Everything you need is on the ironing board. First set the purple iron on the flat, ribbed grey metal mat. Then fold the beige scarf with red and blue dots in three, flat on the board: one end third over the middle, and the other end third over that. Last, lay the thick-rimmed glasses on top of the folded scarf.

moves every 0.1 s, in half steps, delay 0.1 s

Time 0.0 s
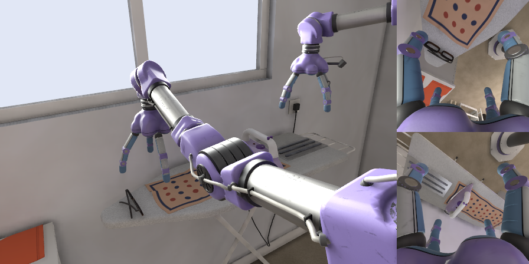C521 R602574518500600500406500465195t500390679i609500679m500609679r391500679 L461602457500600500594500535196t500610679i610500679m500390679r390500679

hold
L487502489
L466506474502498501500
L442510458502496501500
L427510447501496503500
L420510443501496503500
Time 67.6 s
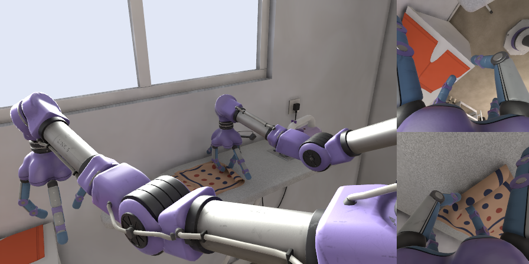C521 R524645523500600499413500451020t500481679i643500660m500520679r356500659 L400611413495600504589503546060t500540679i645500658m500461679r355500658

Rt500506500m500494500
Rt500506499m500494499
Rt500506499m500494499
Rt500506500m500494500
Rm500495500
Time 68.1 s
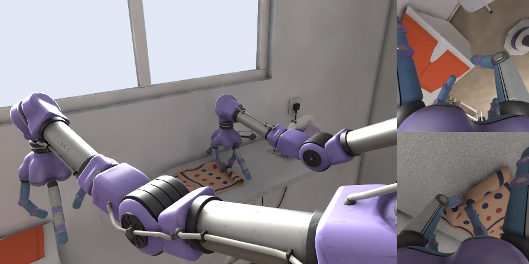C521 R524645523500600499413500451002t500490679i643500660m500512679r356500659 L400611413495600504589503546060t500540679i645500658m500461679r355500658

Rt500505500m500494500
Rt500507500m500492500
Rm500491500
Rt500507497m500491496
Rt500511494i501500499m500485493r501500500
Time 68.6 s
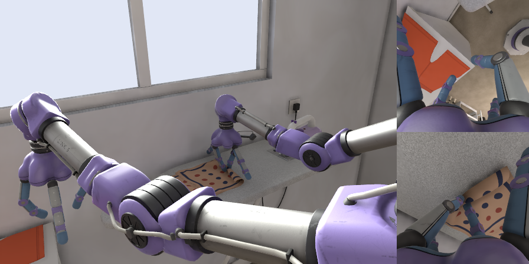C521 R524645523500600499413500451000t500492683i643500660m500511684r356500659 L400611413495600504589503546060t500540679i645500658m500461679r355500658

Rt500514492i496500503m500479489r505500504
Rt500514493i492500506r508500507
R509500505498500506500i491500507r508500506
R518502508495500509500i494500504r506500504
R523502512492500510500i498500501r505500503
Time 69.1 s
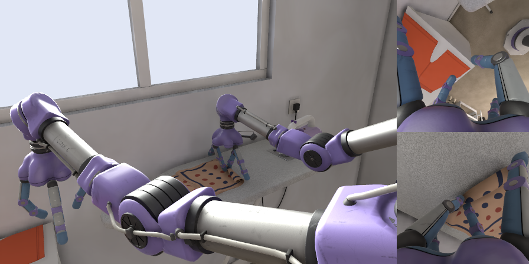C521 R525645524498600498413498451000t500492682i631500670m500510684r366500668 L400611413495600504589503546060t500540679i645500658m500461679r355500658

R522500511492500512500t500515492r506500504
R522500511494500513500i502500499r507500504
R518502508494500511500r507500504
R511502506
Rr505500502
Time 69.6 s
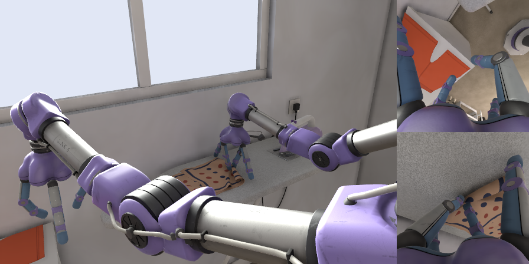C521 R530645526489599493414486451000t500492682i627500672m500511684r376500673 L400611413495600505589503546060t500540679i645500658m500461679r355500658

Rr505500502
Rr505500502
Rr505500502
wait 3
R502498501t500511494i502500498m500483491r498500499
R504498501t500498497i509500494m500498495r487500493
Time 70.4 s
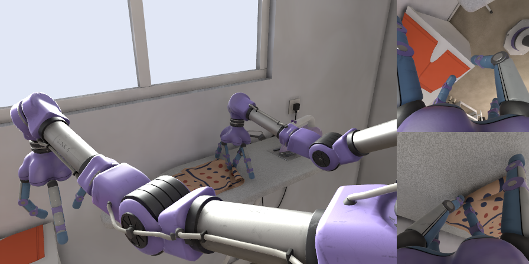C521 R531645526488599492414486451000t500492682i628500672m500511684r384500677 L400611413495600504589503546060t500540679i645500658m500461679r355500658

R507498504t500482498i510500493m500518499r474500484
R509498505t500478498i519500485m500515494r478500487
R513496506t500478499i514500489m500524497r484500489
R515496507t500489498i509500492m500514498r491500493
R518496510t500496499m500508501
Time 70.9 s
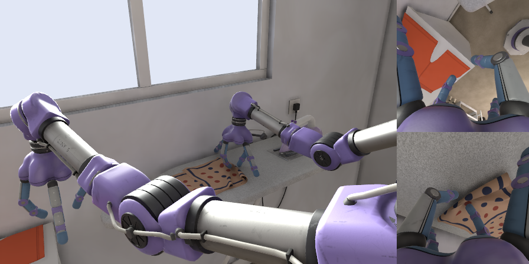C521 R533644527488599493414486451037t500470680i644500659m500527678r358500661 L400611413495600504589503546060t500540679i645500658m500461679r355500658

R521496513i502500498r495500496
R523494514i504500496
R525492514i504500496r499500499
R525488514r499500499
R523484512i504500496
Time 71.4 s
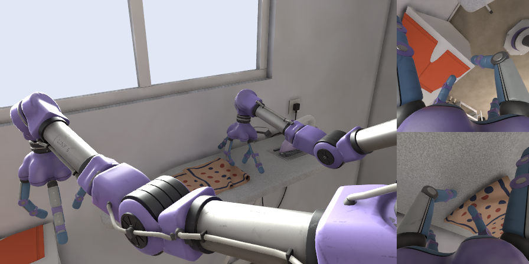C521 R539642531488599493414486451044t500468679i643500660m500532679r355500659 L400611413495600505589503546060t500540679i645500658m500461679r355500658

R514470496i503500497r498500498
R506460477
R490468448507500498500
R474486424511500497500
R463496408513502498500i503500497
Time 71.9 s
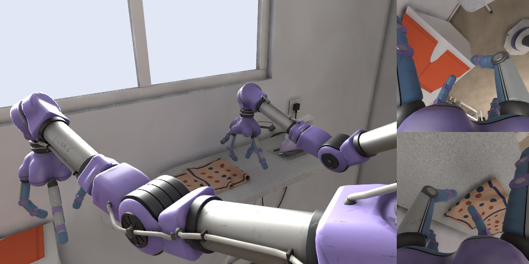C521 R540635524489599496414488451044t500468679i642500661m500532679r356500659 L400611413495600504589503546060t500540679i645500658m500461679r355500658

R461498405513502498500
R469500421511500497500
R477500442507500498500i503500497
R487500470
R495502490i503500497
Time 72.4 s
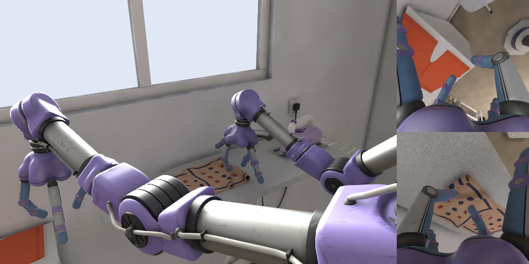C521 R532634505490599507413495451044t500468679i641500662m500532679r356500659 L400611413495600504589503546060t500540679i645500658m500461679r355500658

Ri503500497
R500500500i503500497
Ri503500497
R504502499i503500497
R525512500
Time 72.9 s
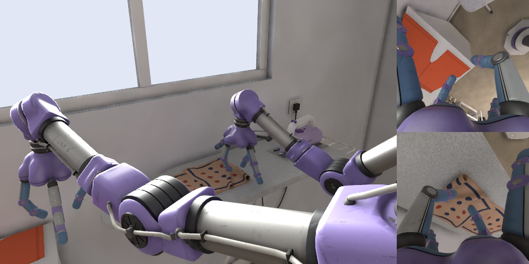C521 R532635505490599506413495451044t500468679i638500664m500532679r356500659 L400611413495600504589503546060t500540679i645500658m500461679r355500658

R547524498
R551536500499500497500i506500495
R538538500496500492500
R527536502495500488500
R521530507495500488500i505500496
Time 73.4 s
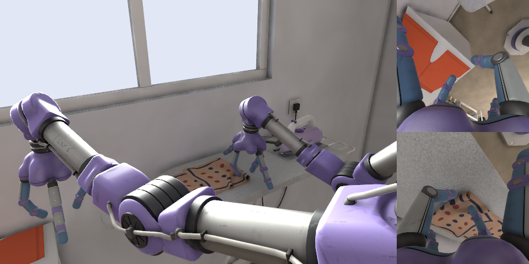C521 R542642504493600505413497451044t500468679i639500664m500532679r356500659 L400611413495600505589503546060t500540679i645500658m500461679r355500658

R523518512496500492500i505500496
R527504515i505500496
R531498514i504500496
R531496514
R530494516499500502500
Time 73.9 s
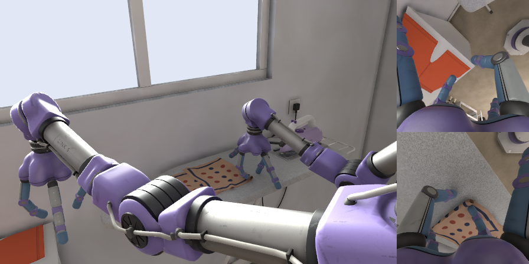C521 R550645508498600503413500451044t500468679i644500659m500532679r356500659 L400611413495600505589503546060t500540679i645500658m500461679r355500658

R529488516501500503500
R525478514501500504500
R518468510500500506500
R512458508499500510500
R504454501498500512500t500501500m500499500r498500498
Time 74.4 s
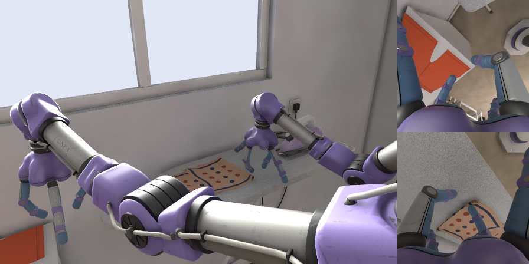C521 R556639511494600503413496451044t500468679i646500658m500532679r356500659 L400611413495600505589503546060t500540679i645500658m500461679r355500658

R482470490499500510500t500504499i499500501m500494498r499500499
R459490476500500506500t500503500i501500500m500497500r498500498
R437502461503500505500t500503499i499500501m500495498r498500498
R419502451504500506500t500499500i501500500m500501500r497500497
R410502446503500505500t500501500m500501500r496500496
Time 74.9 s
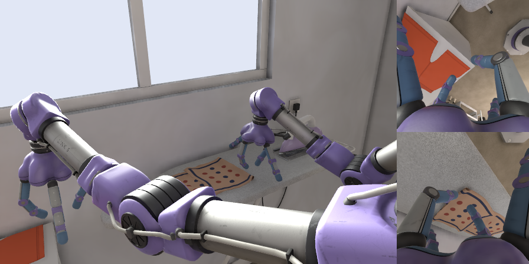C521 R546634505486599504414490451036t500471678i645500659m500527678r357500660 L400611413495600504589503546060t500540679i645500658m500461679r355500658

R409502445503500505500t500500501m500502501
R410502446501500503500
R409500445501498498500
R409502445497498495500
R409502445496500494500
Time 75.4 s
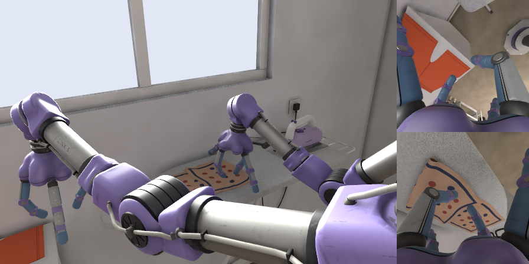C521 R521635491485599505414489450038t500471679i646500657m500529679r357500660 L400611413495600504589503546060t500540679i645500658m500461679r355500658

R410502448496500492500
R408500447495500490500
R409500445493500489500
R409500445494500492500
R408502447494500492500
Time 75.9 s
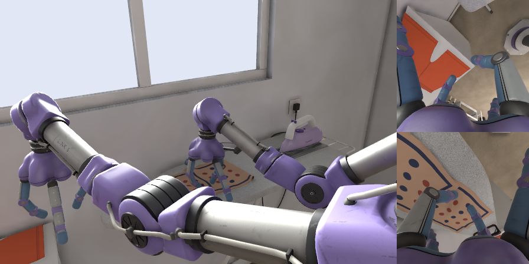C521 R497635476494600499413494451038t500471679i646500657m500529679r357500660 L400611413495600504589503546060t500540679i645500658m500461679r355500658

R412502448494500492500
R421502453494500492500
R433508459496500492500
R452522472
R470538484500500500500
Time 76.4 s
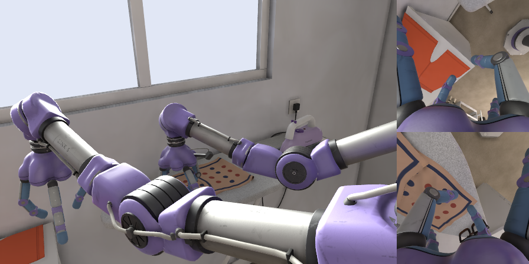C521 R477637463503600494413500451038t500471679i646500657m500529679r357500660 L400611413495600504589503546060t500540679i645500658m500461679r355500658

R487548494
R496544499502500501500
R499528502
R499510502
hold
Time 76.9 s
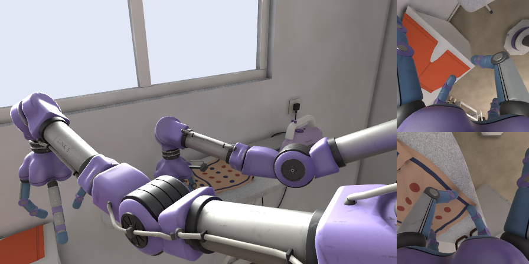C521 R474646462504600495413501450038t500471679i646500657m500529679r357500660 L400611413495600504589503546060t500540679i645500658m500461679r355500658

hold
hold
R500502500
R500506500
R500508500
R500506500
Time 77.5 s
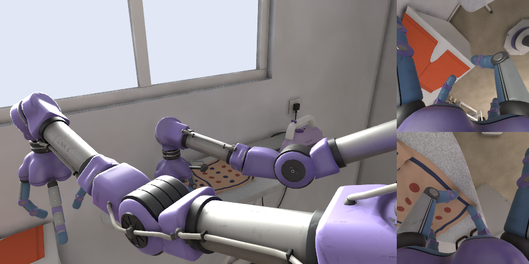C521 R474647462503600495413500451038t500471679i646500657m500529679r357500660 L400611413495600504589503546060t500540679i645500658m500461679r355500658

R501508498
Rt500505500m500496500r497500497
R502506501
Rt500501499m500496500
Rt500499499m500495500
R501506498m500495500
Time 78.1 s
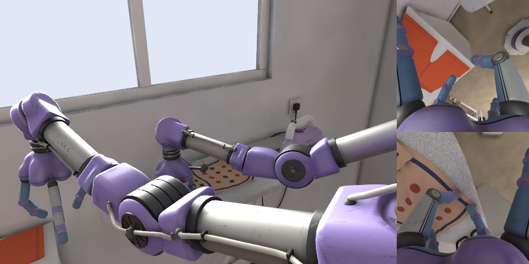C521 R474647462503600495413501451032t500474679i646500657m500526679r358500661 L400611413495600504589503546060t500540679i645500658m500461679r355500658

hold
R503508499m500495500
Rm500495500
Rm500499499
R504508501t500505498i497500503m500495497r497500498
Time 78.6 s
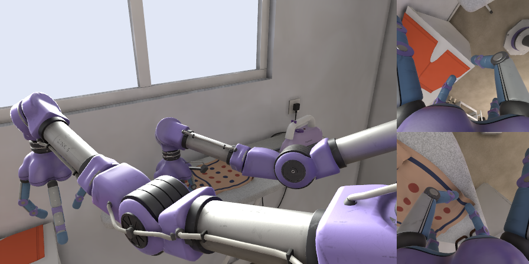C521 R473647462502600495413500451028t500472678i646500657m500520679r358500661 L400611413495600504589503546060t500540679i645500658m500461679r355500658

Rt500508497i493500506m500491495r502500501
Rt500508497i492500506m500490495r506500505
Ri492500506r508500506
Ri492500506r508500506
Ri492500505r508500506
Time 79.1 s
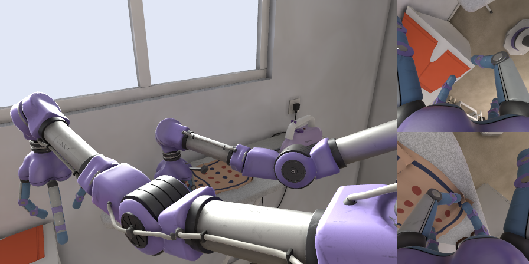C521 R474648462503600495413500451010t500481675i638500664m500510673r363500666 L400611413495600504589503546060t500540679i645500658m500461679r355500658

Ri492500505m500499500r508500505
Ri492500505r508500505
Ri492500505r505500503
Rt500501500i492500505r507500504
Ri491500504r507500504
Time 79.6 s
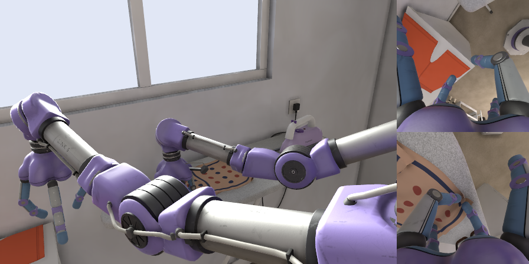C521 R474648462503600496413500451008t500482675i626500672m500509673r371500670 L400611413495600504589503546060t500540679i645500658m500461679r355500658

Ri491500504
Rt500505498i496500502m500493496
R501504498t500508496i498500501m500489493r506500503
Ri499500501m500489493
Rt500506497r507500504
